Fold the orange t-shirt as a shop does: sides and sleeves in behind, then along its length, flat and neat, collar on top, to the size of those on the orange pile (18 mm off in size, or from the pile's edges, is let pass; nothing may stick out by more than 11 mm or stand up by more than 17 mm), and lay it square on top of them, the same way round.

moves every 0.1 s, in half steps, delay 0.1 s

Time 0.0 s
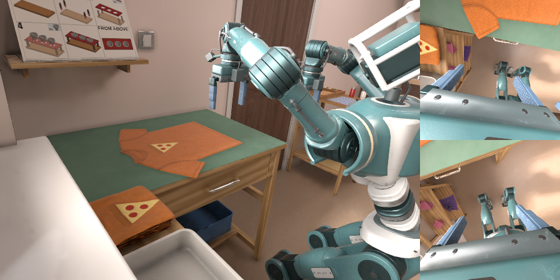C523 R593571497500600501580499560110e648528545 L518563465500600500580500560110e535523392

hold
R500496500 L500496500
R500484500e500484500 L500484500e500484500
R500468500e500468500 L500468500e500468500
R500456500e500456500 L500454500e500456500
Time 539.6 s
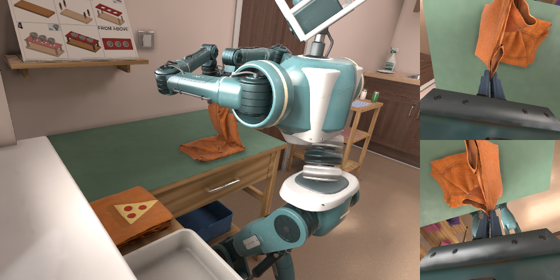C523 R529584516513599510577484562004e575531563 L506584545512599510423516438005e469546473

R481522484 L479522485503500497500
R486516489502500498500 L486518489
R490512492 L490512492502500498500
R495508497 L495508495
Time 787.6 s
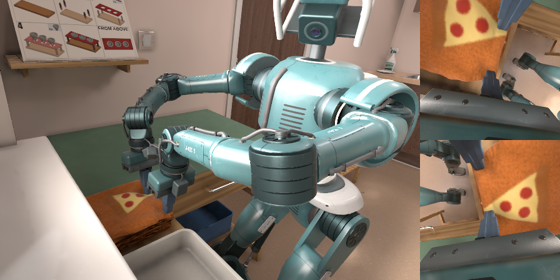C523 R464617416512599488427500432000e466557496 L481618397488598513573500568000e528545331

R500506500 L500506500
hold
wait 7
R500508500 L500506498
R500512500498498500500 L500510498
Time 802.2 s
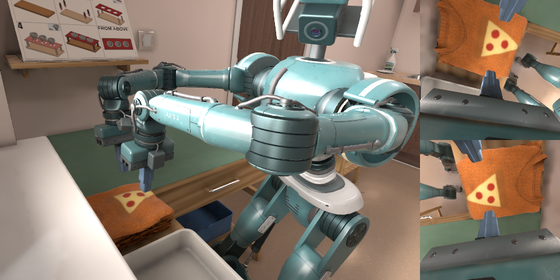C523 R450598411509599489427499431000e464548489 L468598391489599510573501569000e527535333

R522528494493500492500 L504530509509500506500
R522528494493500492500 L504528509507500506500
R520528494493500494500 L505526507507500506500
R518526494495500495500 L503526507505500505500e506510493
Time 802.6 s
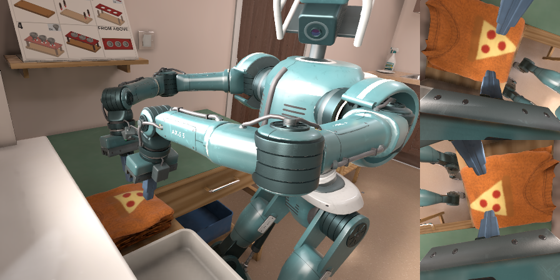C523 R454604409516597483427500431000e465553491 L469605393485597517573500568000e529540330

R515522495495500495500 L503522507505500505500
R511518496 L501516504503500505500
R507512497497500497500 L502512502503500503500
R507508497 L500508502
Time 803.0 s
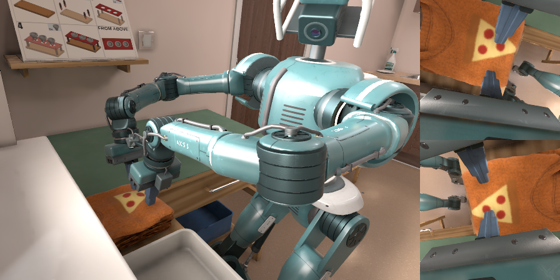C523 R457609408519596480427500431000e465557492 L470609394481596520573500569000e530543329

L500506500
hold
hold
hold
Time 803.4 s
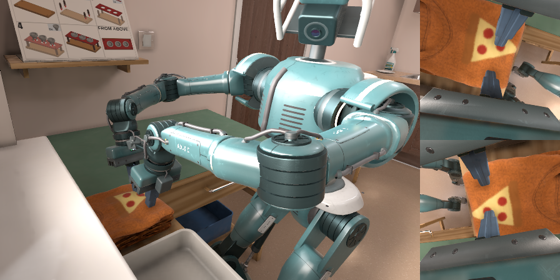C523 R458610408520596479427500431000e466557492 L470611394480596521573500568000e530544328

R500506500 L500504500
R500512500 L500510500
R500520500e500504498 L500520500
R500526500e502504502 L500524500
R500528500 L500526500
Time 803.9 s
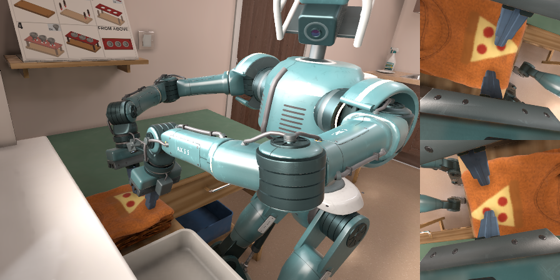C523 R458612408520596479427500431000e466558492 L470613394480596521573500568000e530545328

R500526500 L500526500500500502500
R500522500 L500522500
R500516500 L500516500
R500512502
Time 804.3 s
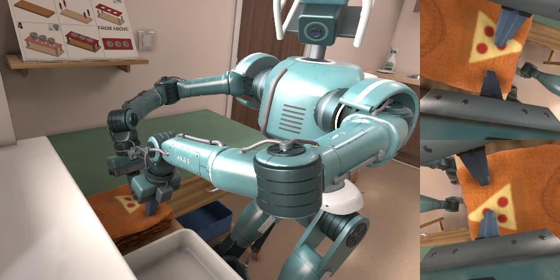C523 R458617408520596479427500431000e466560492 L470617394479596521573501568000e530548329

R500512502500502498500 L500512500500500498500
hold
hold
hold
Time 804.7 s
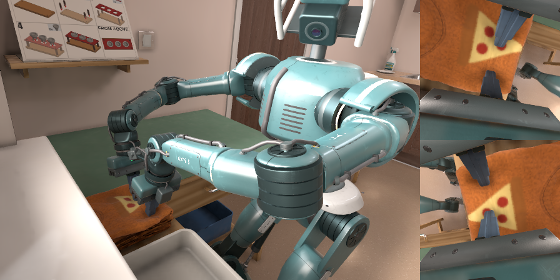C523 R458617408520596478427499432000e466560492 L470618394479596521573501569000e530548329

R500506502 L500506500
R500500502 L502500500
R500494502 L502494500
R500486502 L500488500
R500480502500498498500 L500482500
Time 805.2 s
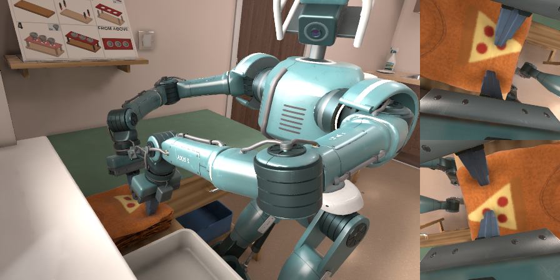C523 R458616408520596478427500432000e466560492 L470617394480596521573500568000e530547329

R497480503 L500480502500500498500
R492484509 L494484509
R486488516 L486488517
R483492521 L483492523
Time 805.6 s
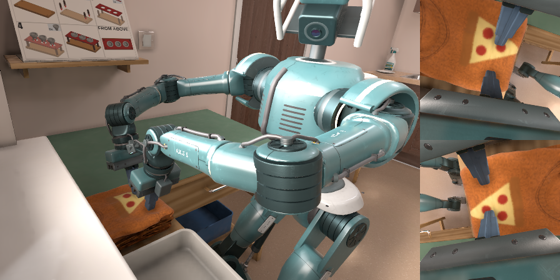C523 R457612409521595479427501431000e466558493 L469613395481596521573500569000e530546329

R481496522 L482494525
R483498521 L485498523e483496523
R486500516 L488500518e488494516
R492500509e499492504 L494500509
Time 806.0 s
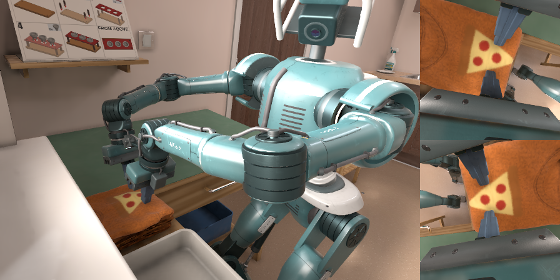C523 R454612414521595479427501431000e466558496 L466612400481596521573499568000e526545334

hold
L500500500
R502502500502500500500
hold
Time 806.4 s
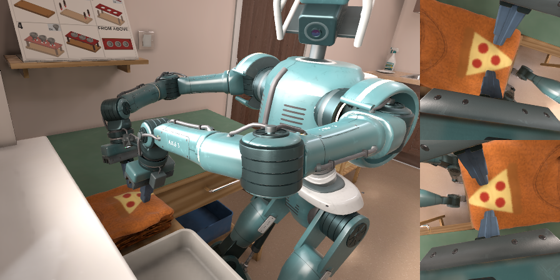C523 R453612415521595479427501431000e466557496 L465612401481596521573500569000e525545335

hold
hold
R500504500 L500504500
R500510498 L500510500
R500516498 L500516500
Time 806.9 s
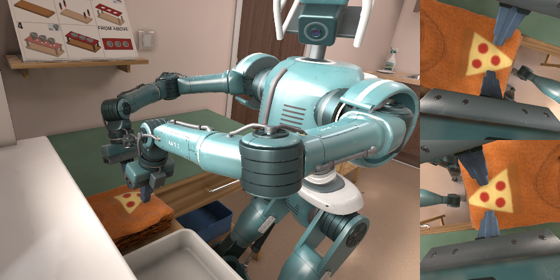C523 R453612415521596479427501431000e466557496 L465613401481596521573500568000e525545335

R500520500 L498520500502502502500
R500522500498502502500 L500522500
R500522498 L500522500
R500518500 L500518500
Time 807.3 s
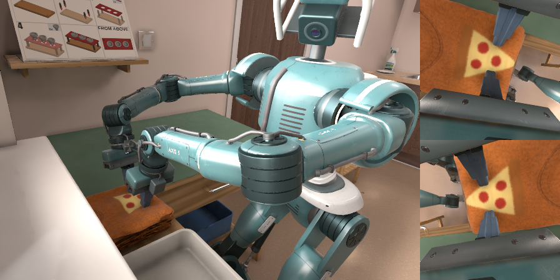C523 R453616414520596478427500432000e467558496 L465617401480595522573500568000e525547335

R500512500 L500514500
R500508500
L500512500
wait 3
R500504500 L500510500
R500500502 L500506500
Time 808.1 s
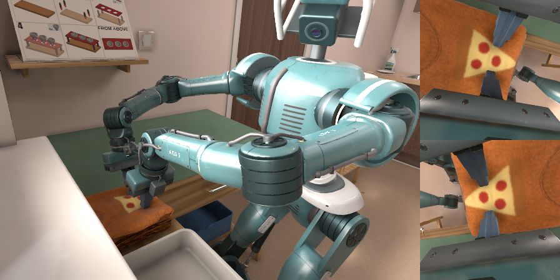C523 R453617414520596478427500432000e467560496 L465618401479595522573500568000e525548335

R498494502 L500500500
R498486502 L500494500498498498500
R498480500502498500500 L502488500
R498476498 L500480498
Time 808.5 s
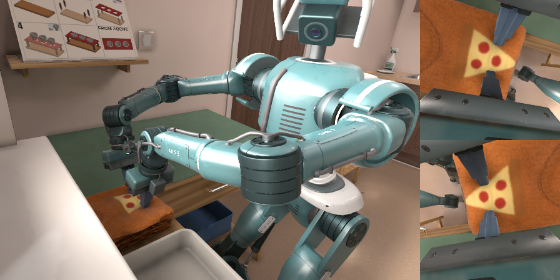C523 R453615414520596478427500432000e467559497 L465616401480596521573500569000e525548335

R492474490 L494474489498500500500
R485474484502500500500 L486474481498500498500
R478480479 L481480473498500498500
R475488474 L480488471
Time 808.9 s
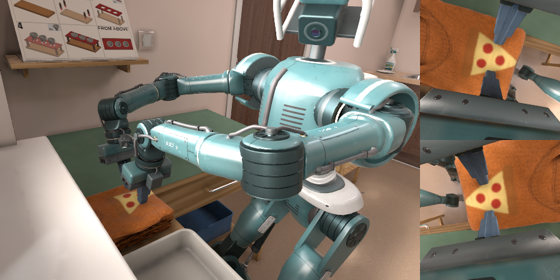C523 R451610412520596480427501431000e466557494 L463612398481596520573500569000e525545335

R481500475 L483498476
R486506479 L488506481
R491510486 L492510488
R494508489 L493510492
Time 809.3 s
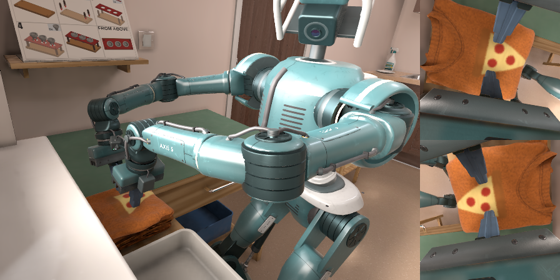C523 R447610407520596480427501431000e465556487 L460611393481596520573500569000e526545334

R497506493
hold
hold
hold
R498504502 L500504500
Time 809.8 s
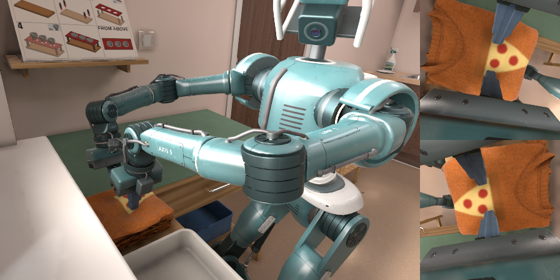C523 R446611406520596480427501431000e465557486 L459612393481596520573500569000e526546334

R498510502 L500508500
R500518500500500502500 L500516500
R502522500 L498520500
R500522500 L498520498
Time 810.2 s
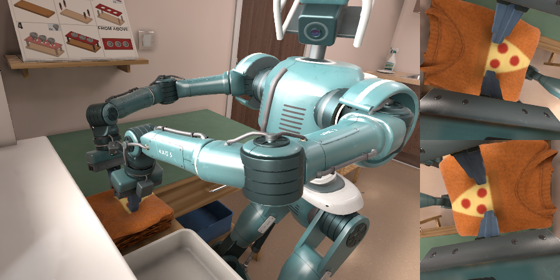C523 R446614406519596480427500431000e465558486 L459615393481596520573500569000e526547334

R498520500500502500500 L500520498
R500518500 L502516500
R500514500 L500512500
L500510500
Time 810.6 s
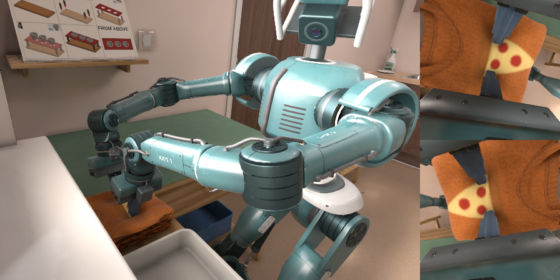C523 R446617406519596480427500432000e466560486 L459618393481596520573500569000e526549335

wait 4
R500504502 L500506498
R500500502 L500502498
R498494502502500500500 L500498500498500498500
R498488500e498486500 L500492498
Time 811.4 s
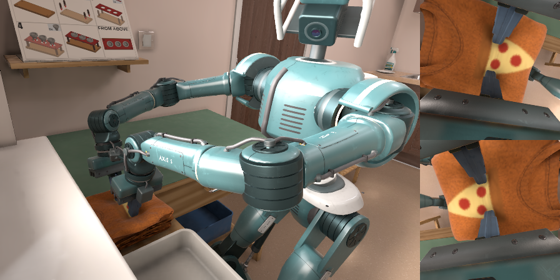C523 R446617406519596480427500432000e466560486 L459618392481596520573500569000e526549334

R500482500502500502500 L500486498
R500478502 L500480498498502498500
R498474502502500502500 L500476498497502497500e500478500
R498472502503500505500 L501472496494500499500
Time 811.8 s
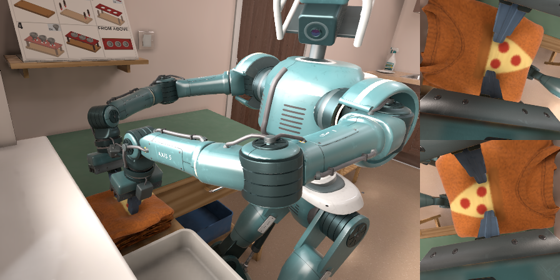C523 R446614407517597481427500432000e465557486 L459615392483597519573500568000e526548335

R498472500505500507500 L501472494492500498500
R494470501504500509500 L499470494490500498500
R490470500504500511500 L498470491491498496500
R488468499502500511500 L496468489491498496500
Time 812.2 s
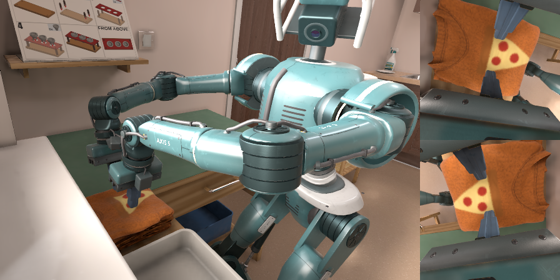C523 R445608407513598483427498432000e465554486 L459609391484598514573502568000e525543336

R486468497504500509500 L497468485490500498500
R482466496504500509500 L496466483488500497500
R480466496504500511500 L496466481488500497500
R478464497502502511500e498472491 L494464480490500498500
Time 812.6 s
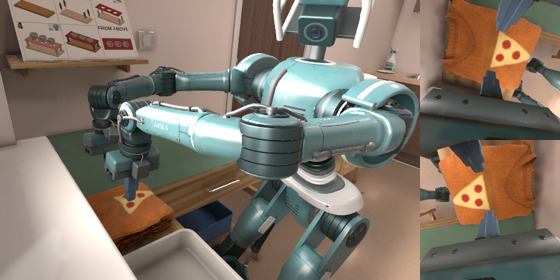C523 R442601406506599486427494432000e464550484 L459602388486599506573506568000e524538337

R477462495502502509500 L494462478490498498500
R475462493504500509500 L493460476491498496500
R475462493504500511500 L493460474489500496500
R473460494504500511500 L491460474490500498500
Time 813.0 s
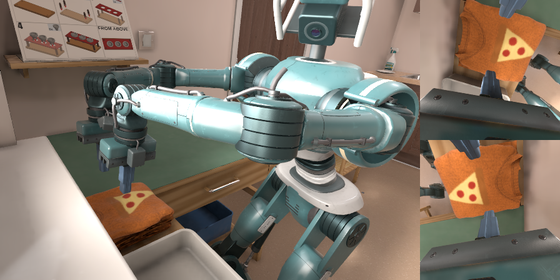C523 R437593405498599488427491432000e464545482 L457594383488599499573509568000e524533339

R475462495502500509500 L493462476490500498500
R477470495503500507500 L494470478492498498500e500476508
R482478496503500507500 L493476484494500499500
R488484497 L496484489496500499500
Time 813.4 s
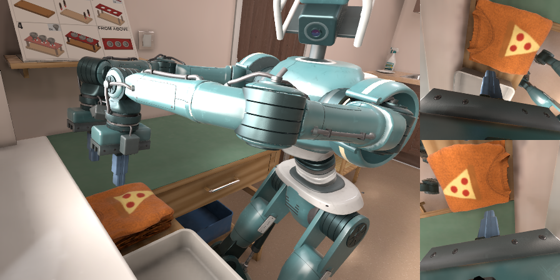C523 R432585404492599490428487432000e464540478 L456586378490599492573513568000e523528341

R494492499 L499492494
hold
R500500500
L500500500
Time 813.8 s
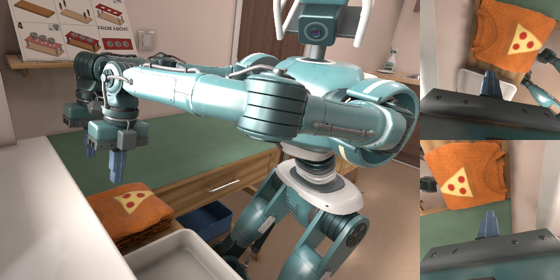C523 R430583404490599491428486432000e464539477 L455584376490599491573514567000e524527341

hold
R503508503
R509516508
R512526513502502498500
R515534516503502497500
R519542518503500495500
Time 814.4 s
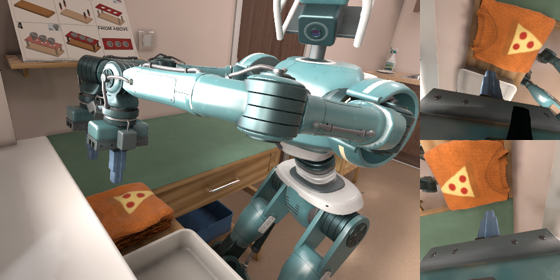C523 R432586405490599491428487432000e464541479 L455584377490599491573514567000e524527341

R522546521505500495500e500516520
R522548521505500495500e500514518
R519546518505500495500
R517546516503500495500
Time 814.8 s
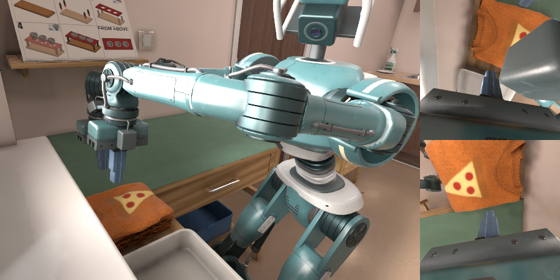C523 R436595409494600495427492432000e464544483 L455584376490599491573514567000e524527341

R516544514503500495500
R514542513505500497500
R512542511505500497500
R510540508503500497500
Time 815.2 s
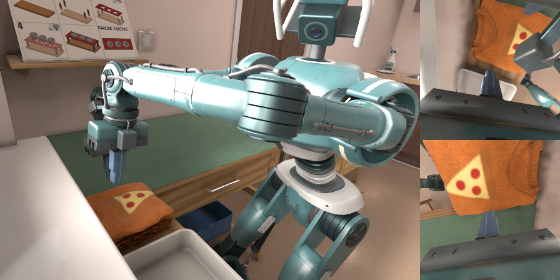C523 R439605412497600498427496432000e464549485 L455584376490599491573514567000e524527341

R510538508
R507530506502500498500
R503526503
R500520500
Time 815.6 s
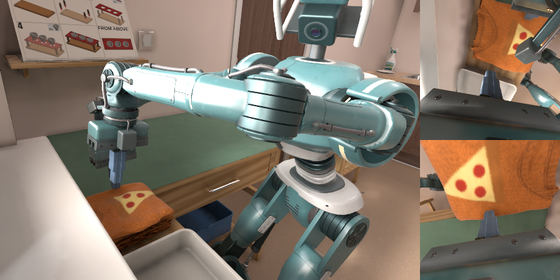C523 R441613414499600499427499432000e464552485 L455584377490599491573514567000e524527341

R500518500500500498500
R500514500
R500512500
R500508500
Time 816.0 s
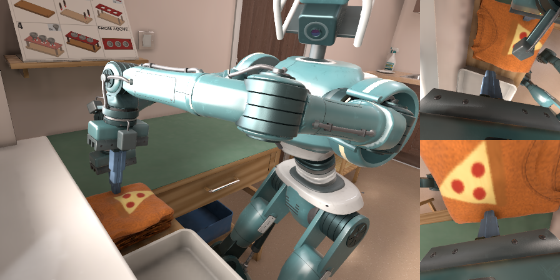C523 R441617414500600500427500432000e465554485 L455584376490599491573514567000e524527341

R500506500
hold
hold
hold
